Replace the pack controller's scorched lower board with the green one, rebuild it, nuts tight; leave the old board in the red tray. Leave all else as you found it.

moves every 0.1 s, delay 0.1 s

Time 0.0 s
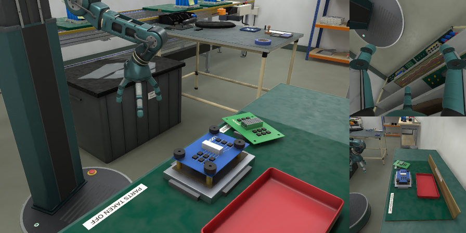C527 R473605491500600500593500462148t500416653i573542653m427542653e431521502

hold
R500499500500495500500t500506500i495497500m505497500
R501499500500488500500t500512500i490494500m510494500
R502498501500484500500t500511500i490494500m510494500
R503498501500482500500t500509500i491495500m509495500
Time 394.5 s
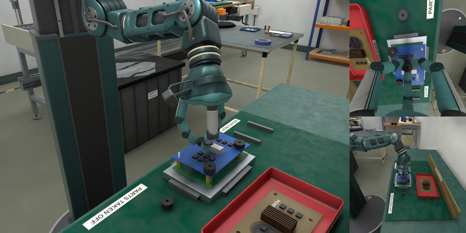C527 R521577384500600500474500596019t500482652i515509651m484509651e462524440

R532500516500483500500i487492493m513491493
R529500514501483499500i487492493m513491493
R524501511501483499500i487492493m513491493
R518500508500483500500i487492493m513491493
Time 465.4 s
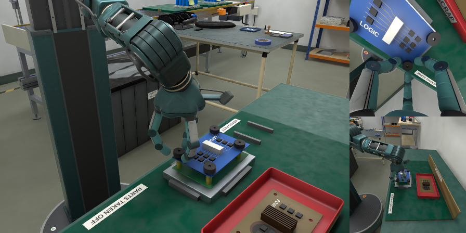C527 R507583384500600499448499415035t500474653i523513652m478513652e464511425

R501500500500446501500
R501500500500446500500
R501499501500446500500
R500499501500446501500
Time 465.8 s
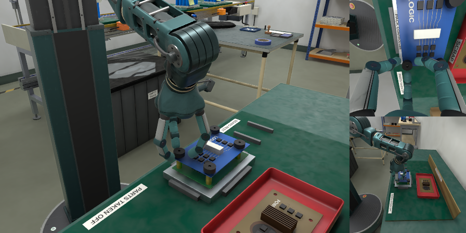C527 R507583384501600499538499407036t500474653i523513652m477513652e475501417

R500500501500446501500
R500500500500445500500
R500500500500445500500
R500500501499446501500
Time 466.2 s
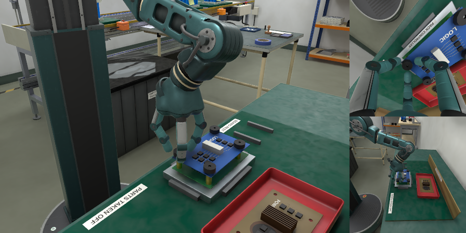C527 R507583384501600500590499456036t500474653i523513652m477513652e481500421

R500500501499446501500
R500500501499445500500
R499500500500446500500
R499500500500446500500
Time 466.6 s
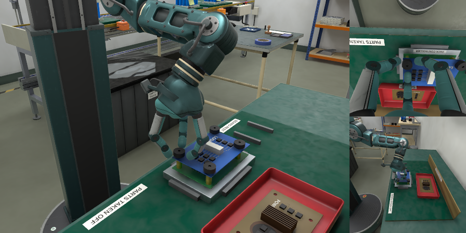C527 R507583384501600500589499546036t500474653i523513652m477513652e475511433

R500500501499445500500
R499501501499446500500
R499501501500446500500
R499500500500447500500
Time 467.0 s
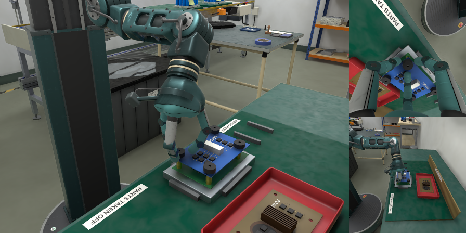C527 R507583384500600500527500596036t500474653i523513652m477513652e464519444

R499500500499448500500
R500500499499454500500t500504500i497498500m502499500
R500501499499474499500t500506500i496498500m504498500
R500501499500492499500i496498500
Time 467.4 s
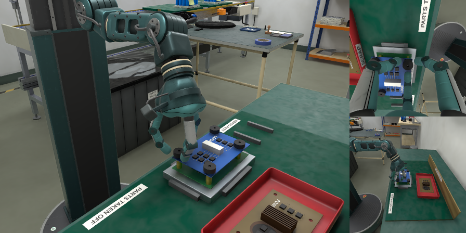C527 R507583384500600500462500592035t500475653i522513652m477513652e455522448

Rt500505500i496497500m504498500
Ri496498500m504498500
Rt500502499i498499499m501499499
Rt500505498i494497497m505497498
